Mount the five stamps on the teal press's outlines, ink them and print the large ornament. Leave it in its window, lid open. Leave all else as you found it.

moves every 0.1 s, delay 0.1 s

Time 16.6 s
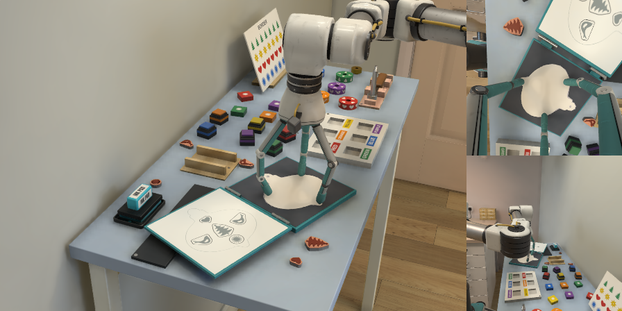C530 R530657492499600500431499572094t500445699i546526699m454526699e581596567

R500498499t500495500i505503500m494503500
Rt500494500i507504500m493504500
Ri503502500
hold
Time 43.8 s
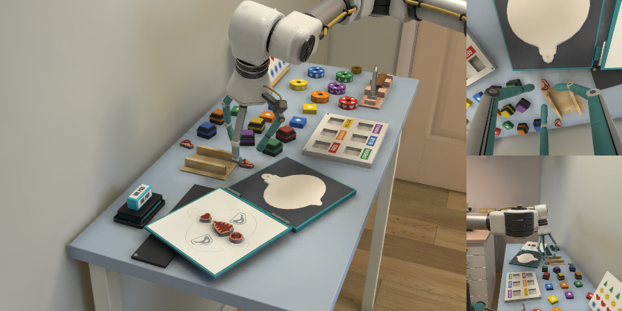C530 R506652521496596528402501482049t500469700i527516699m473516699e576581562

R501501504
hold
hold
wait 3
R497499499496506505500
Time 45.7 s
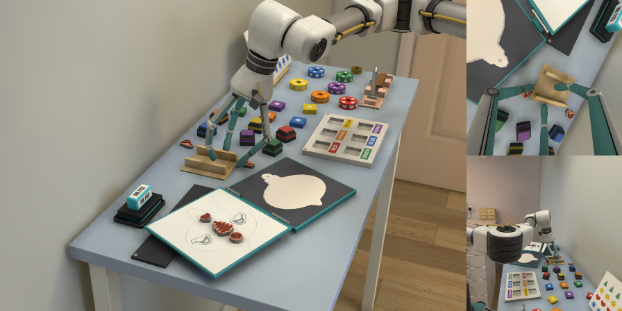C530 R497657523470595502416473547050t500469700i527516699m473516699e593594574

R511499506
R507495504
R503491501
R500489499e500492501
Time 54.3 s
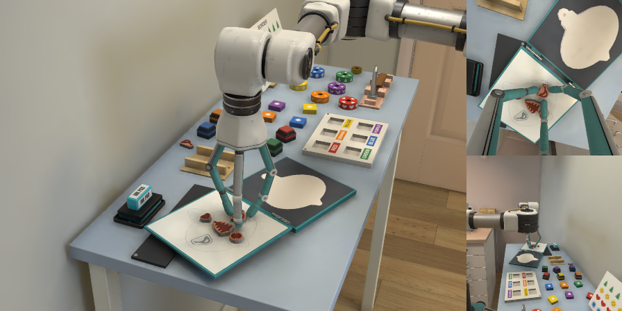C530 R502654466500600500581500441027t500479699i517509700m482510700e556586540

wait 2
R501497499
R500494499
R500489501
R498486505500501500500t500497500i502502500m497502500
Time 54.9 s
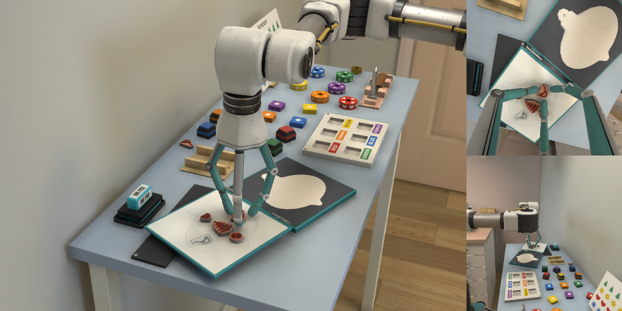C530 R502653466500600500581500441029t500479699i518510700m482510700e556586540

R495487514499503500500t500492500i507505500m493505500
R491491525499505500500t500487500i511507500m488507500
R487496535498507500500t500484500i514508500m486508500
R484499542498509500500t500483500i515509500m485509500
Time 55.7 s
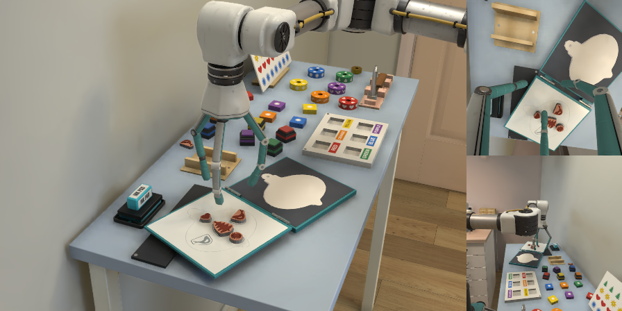C530 R495650485500600497572498431089t500449699i544525700m456525700e563586549

R482500547498510500500t500483500i515509499m485509499
R482501547498509500500t500483500i515509500m485509500
R482501547498509500500t500483500i516509500m484509500
R482501547499509500500t500483500i515509500m485509500
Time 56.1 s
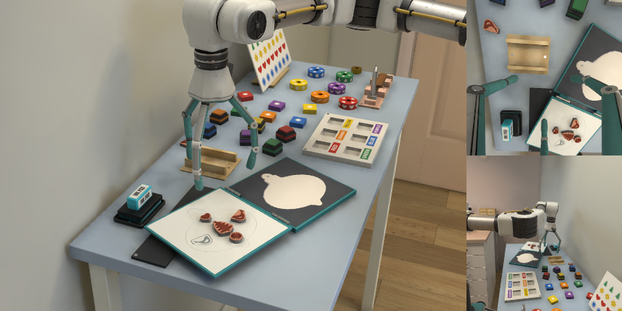C530 R489650501501600494564495423133t500427700i563537700m437537699e567586554

R484502543499509499500t500484500i514508500m486508500
R486504537499508499500
R490506525499506500500t500495500i504502500
R494505515
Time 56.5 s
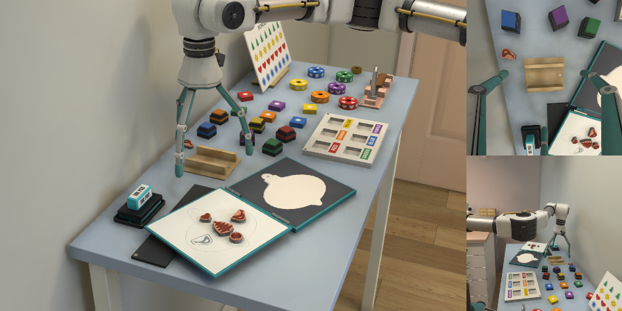C530 R484651516501600492556493417175t500406700i582547700m418548700e568587556

R498503506
hold
hold
hold
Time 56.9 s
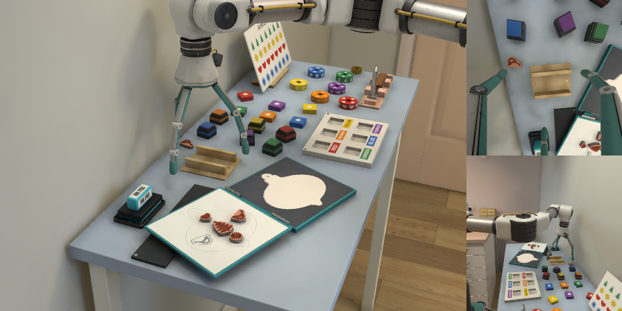C530 R482653520500600491553492416175t500404700i582548700m418548700e569588556

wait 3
R500504499
R501510498500500499500
R501513498e498504498
R501512499
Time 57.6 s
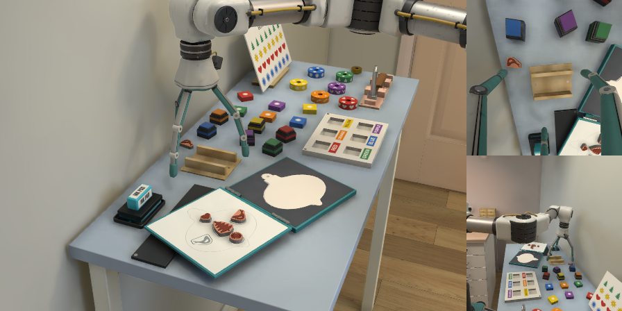C530 R482655520501600491553492416175t500404700i582548700m418548700e569589556

R503507501
R507503504
R510501506
R513500507
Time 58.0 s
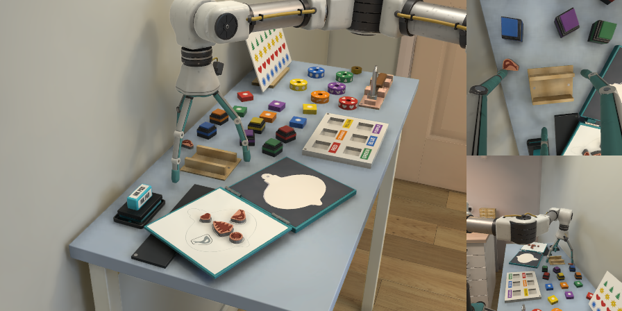C530 R483658521501600491553492416175t500404700i582548700m418548700e569590557

R515499506
R516499504
R517499502
R517499501
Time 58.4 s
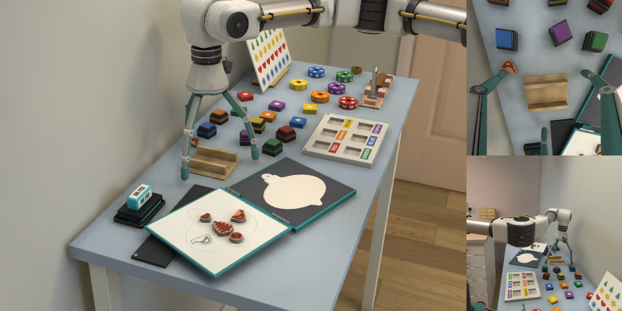C530 R488658523501600491553492416175t500404700i582548700m418548700e573590561

R518499501
R517498500
R516498500
R513498500
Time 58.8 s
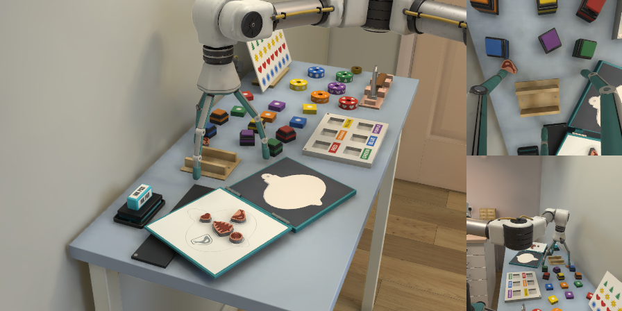C530 R494658524501600491553492416175t500404700i582548700m418548700e578591564

R508495500
R503491499
R500488498
R499488498
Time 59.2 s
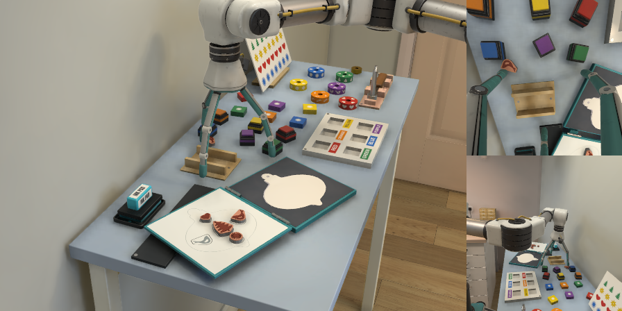C530 R496657524501600491553492416175t500404700i582548700m418548700e580590566

R500491499
hold
hold
hold
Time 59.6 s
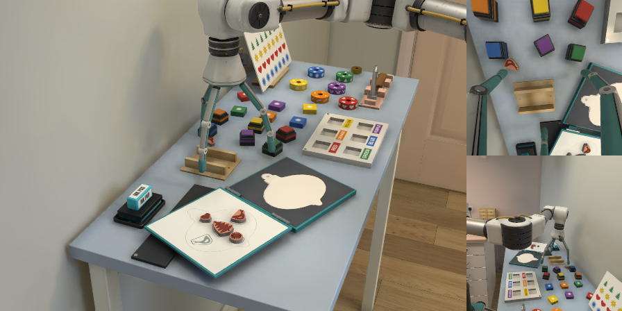C530 R496654524501600491553492416175t500404700i582548700m418548700e580589566

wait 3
R496502505501505499500
R491505511502508497500
R490508512502508497500
R493509508501506498500
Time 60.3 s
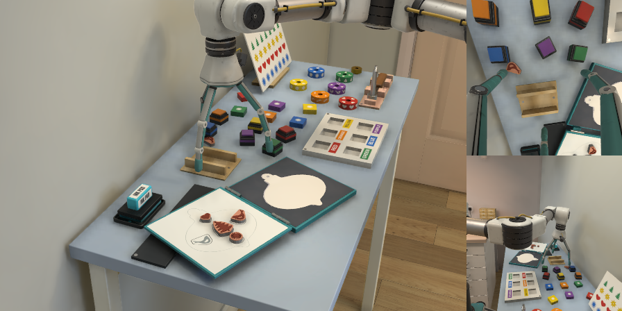C530 R494655526503600492548492413175t500404700i582548700m418548700e579589565

R500507502e498501499
R505503497
R510500493
R513499491
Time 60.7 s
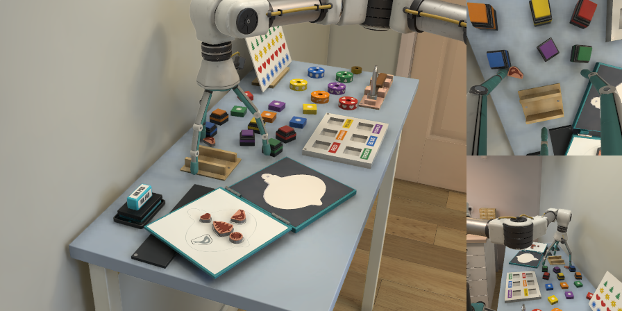C530 R494658527504600492545492411175t500404700i582548700m418548700e578590564

R514499491
R513499491
R508496494
R504492497
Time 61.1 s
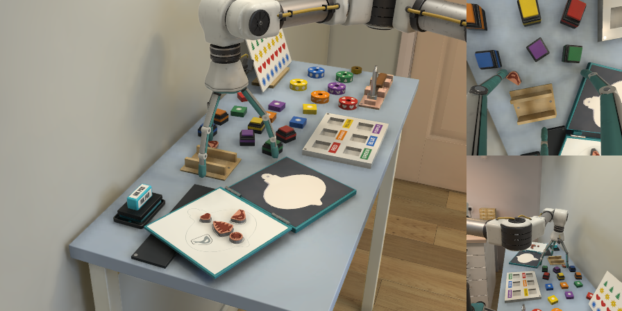C530 R498658525503600493545492411175t500404700i582548700m418548700e580590566

R501488499
R500487499
R500490499
hold
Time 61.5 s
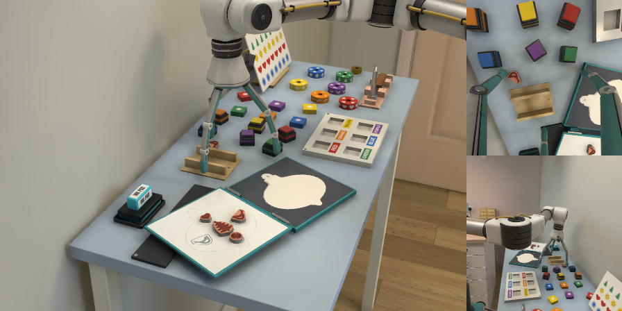C530 R498655525503600492545492411175t500404700i582548700m418548700e580589567

hold
hold
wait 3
R500497498
R500495499
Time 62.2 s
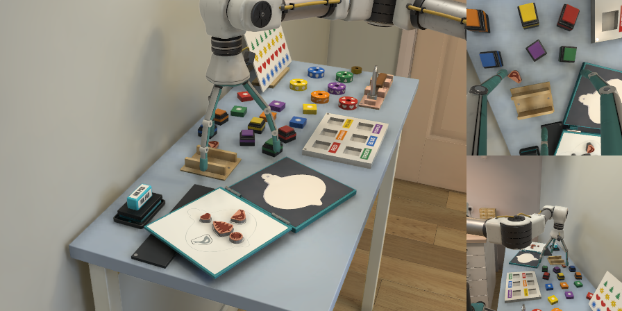C530 R498654525503600492545492411175t500404700i582548700m418548700e580588566

R500493499
R500491500501502500500t500502500i498499500m502499500
R499491503501505500500t500508500i493496500m507496500
R496492506502510500500t500512500i490494500m510494500
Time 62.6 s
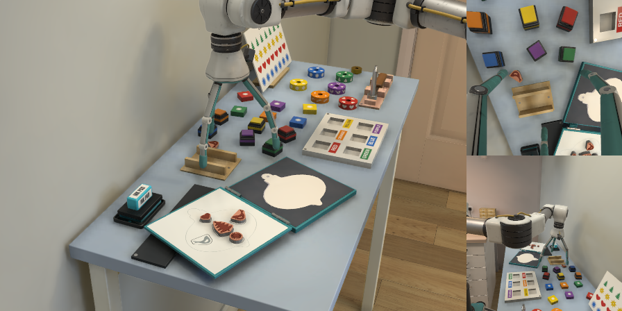C530 R498652525503600493544492410175t500406700i581547700m419547700e580587566

R494495512502516499500t500511500i490494500m509494500
R491498516503521499500t500511500i491495500m509495500
R490499519503525500500t500511500i491495500m509495500e497496498
R489500520504526501500t500511500i491495500m509495500
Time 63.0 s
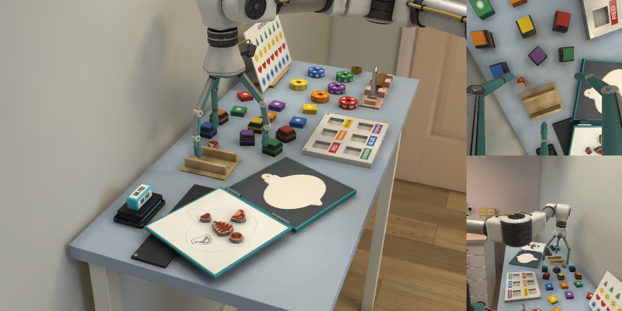C530 R496651529503600495526494404145t500421700i568539700m432540700e580586566

R489500520504527501500t500511500i491494500m509495500
R489501520504527501500t500511500i491494500m509495500
R489501519503525501500t500511500i490494500m509495500
R491502517503522501500t500511500i490495500m509494500
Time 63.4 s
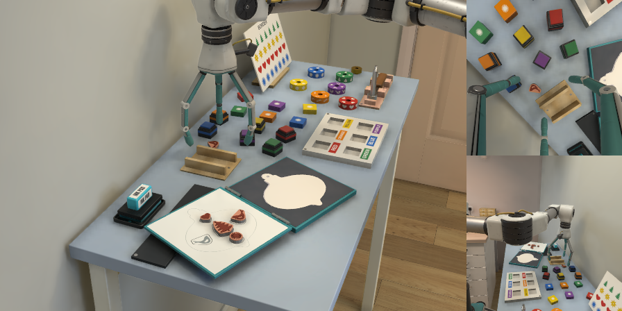C530 R492651537501600498496498400117t500436700i557532700m443533700e579585565

R494505512502516501500t500511500i490495500m509494500
R496508507502510500500t500511500i490494500m510494500
R498508503501505500500t500511500i490494500m510495500
R500506501t500512500i490494500m510495500
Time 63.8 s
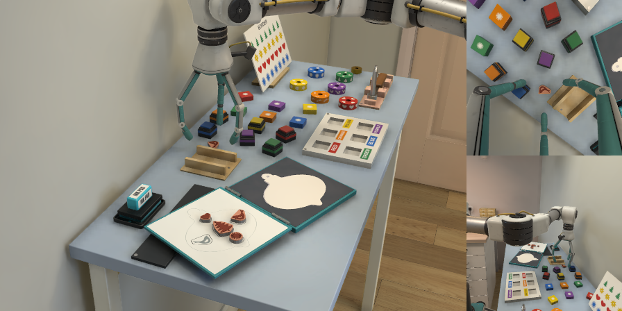C530 R490654541501600500478500402089t500450700i544525700m455526700e578586565

Rt500512500i490494500m510494500
R501501499t500512500i489494500m510494500
Rt500513500i489494500m511494500
Rt500512500i489494500m511494500
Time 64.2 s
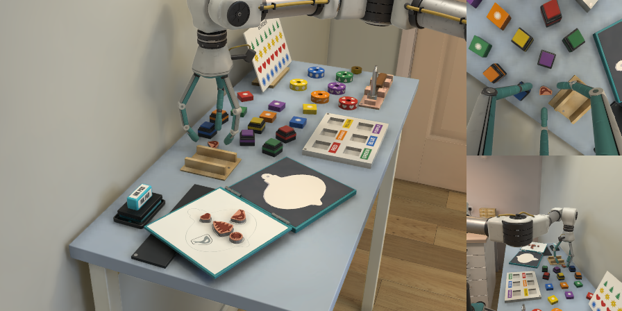C530 R489655542501600500477500403059t500466700i531518700m467519700e578587565

Rt500506500i495497500m510494500
Rt500504500i495497500m505497500
Rt500503499i497498499m502498499
Rt500507498i491495498m506496498
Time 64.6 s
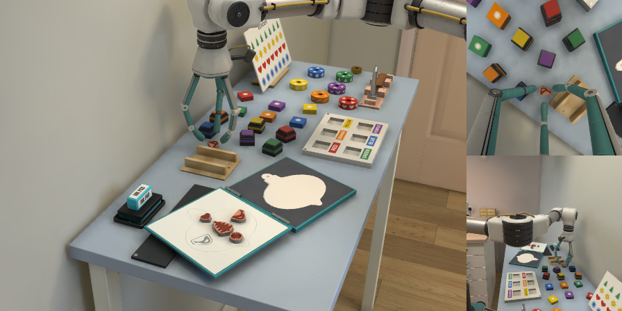C530 R489655542501600500477500403039t500475700i523513700m478513700e578587565

Rt500500499i499499500m502499500
Rt500498501
hold
hold
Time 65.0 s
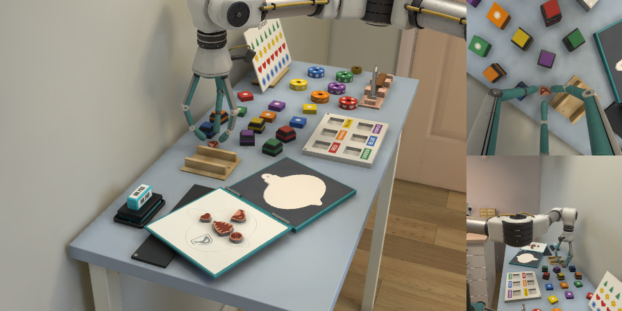C530 R489655542501600500477500403034t500476700i520512700m480512700e578587565

R501502499
R501505499500500501500
R501510499
R501511499
R501510499
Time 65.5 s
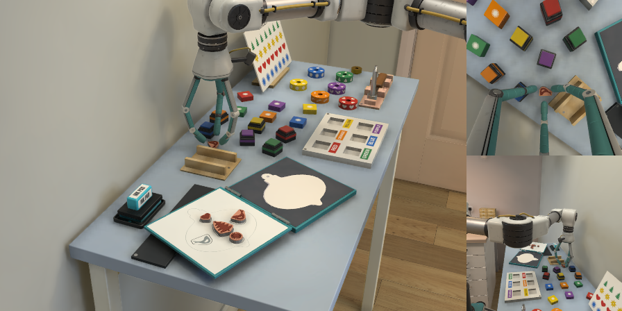C530 R489657541500600500477500403035t500476700i521512700m480512700e579588565

R501507499
hold
hold
hold
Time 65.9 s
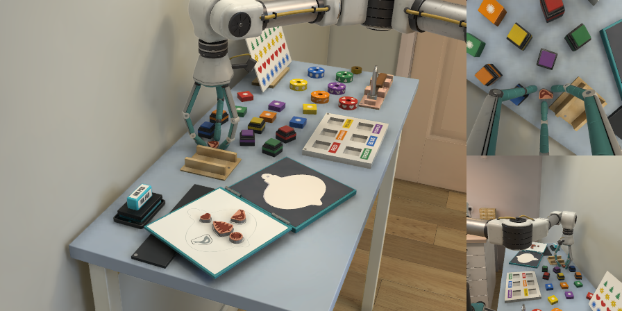C530 R490660542500600500477500403035t500476700i521512700m480512700e579590565

Rt500506500i495498500m505497500
hold
Rt500506500i495498500
Rt500506500i496497500m505497500
Ri496497500
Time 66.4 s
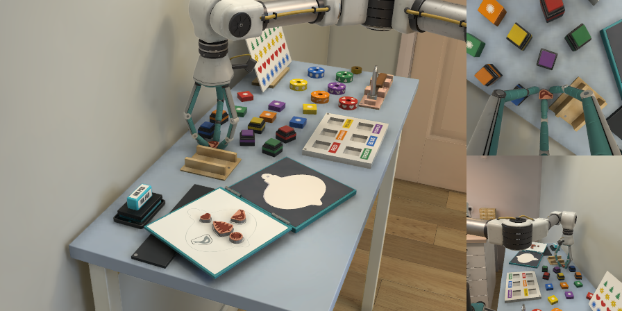C530 R490660542500600500477500403024t500482700i516510700m484509700e579590565

Rt500504498i495497498m505497498
Rt500507497i491495496m509495496
hold
Rt500506498
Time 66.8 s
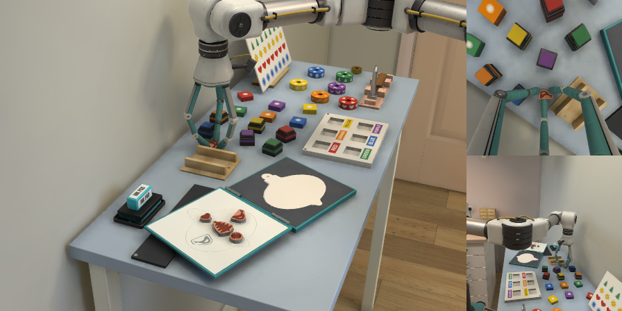C530 R490660542500600500477500403019t500484699i514508699m486508699e579590565

Ri493496498
hold
hold
R501496499t500504499i494497498m507496498e500496500
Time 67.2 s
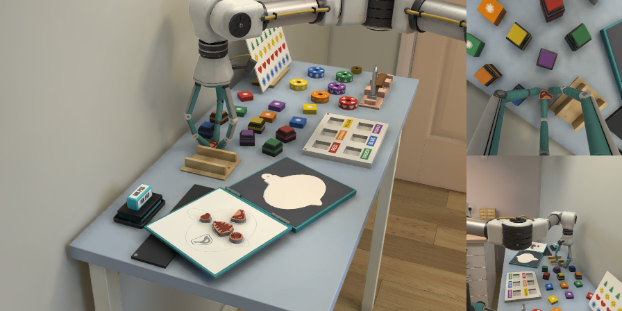C530 R490660542500600500477500403019t500485699i514508699m486508699e579590565

R501492499t500503499i495497498m506497498
R500485499i496498499m505497499
R500480497t500502500i497498499
R500478491500503500500m504498499
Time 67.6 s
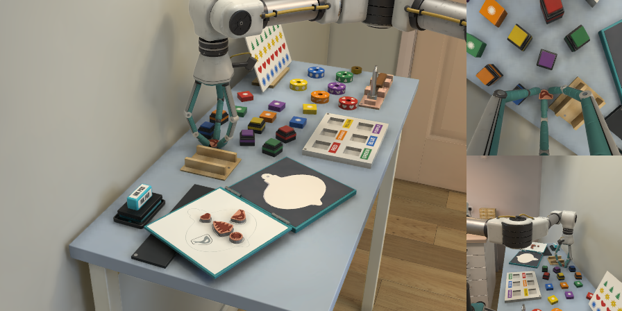C530 R490658542500600500477500403019t500484699i514508699m486508699e579588566

R501480481500507500500
R501486466500514500500i497499499
R500491452501520500500
R499495440500524500500t500502499e482497484
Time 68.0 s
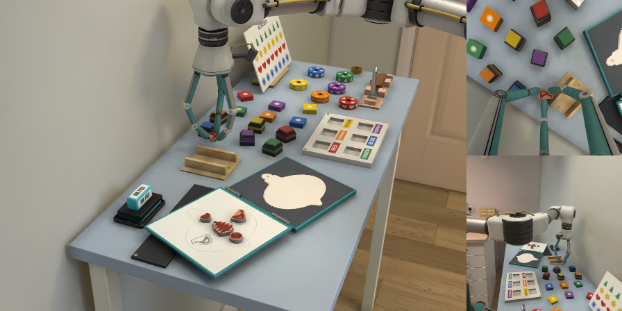C530 R490652537500600500470500405020t500484700i514508699m486508700e578586564

R499496434500526500500e480497481
R500498432500528500500e478497478
R500499432500528500500
R500499431500529500500
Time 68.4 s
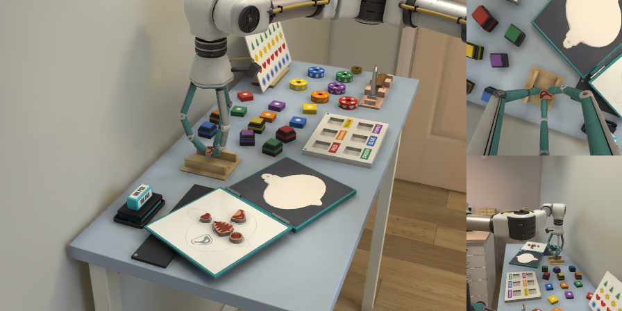C530 R489651517499600500444500417020t500484699i514509699m486508700e571584558

R500499431499529500500
R500499431499529500500
R501499431499528501500e475498466
R500498431499528501500
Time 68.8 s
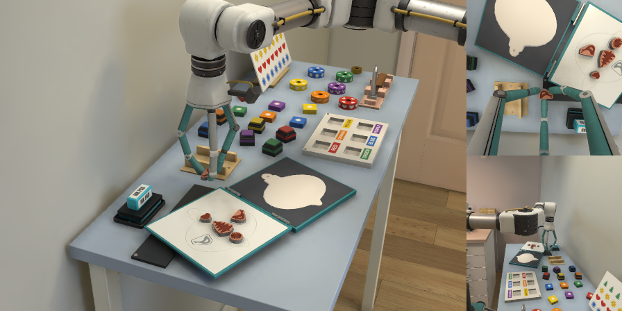C530 R488651494500600500420500440020t500484699i514509699m486508700e562584549

R500498432500528501500
R500499432499529500500
R500499433499528500500
R501501439499526500500
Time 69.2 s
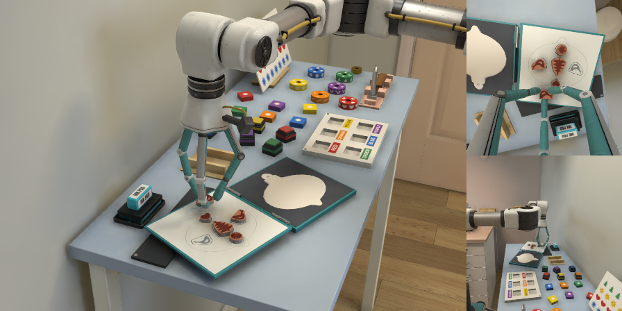C530 R488651472499600500405499468020t500484699i514509699m486508700e554583536

R501502447500522501500e484499463
R501504463500515501500
R500504478500509501500
R500503490
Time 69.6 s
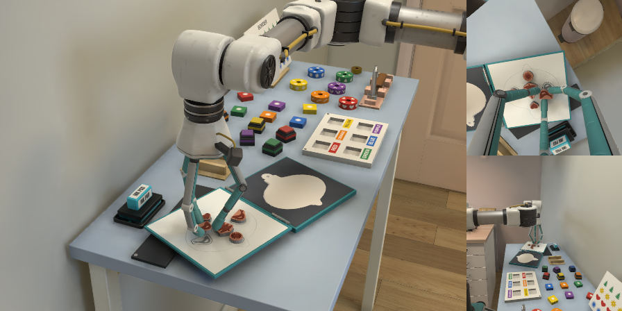C530 R488652453499600501400499494020t500484699i514509699m486508700e548583523

hold
hold
hold
hold
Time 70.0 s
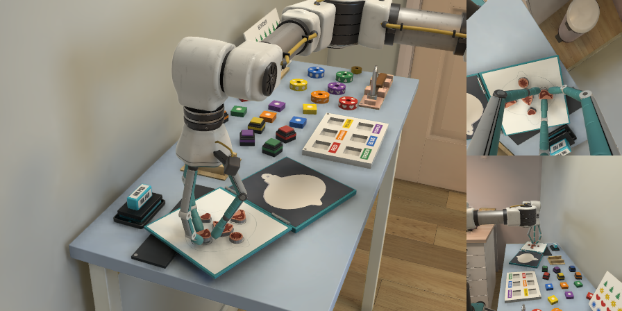C530 R487653451499600500400499498020t500484699i514509699m486508700e548584522

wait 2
R501501499501500499500
R500502500
R500503499
R500503499
hold
